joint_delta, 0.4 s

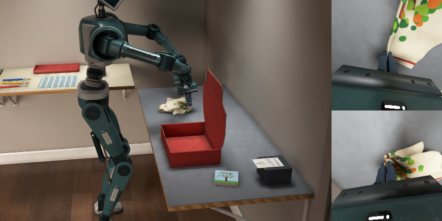R joints 76 23 -105 83 -110 64 -23, 501 -91 53, 15 1 -99, -99 0 -15, 4. L joints 79 21 -111 81 74 -61 -23, 507 94 52, 15 1 -99, -99 1 -15, 3. Torso joints 458. Base. Camera 35 -2467 996, 13 92 -38, 99 -14 -1

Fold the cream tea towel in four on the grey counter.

R471464498408498466458538 L466469500410498535457539 B500500500
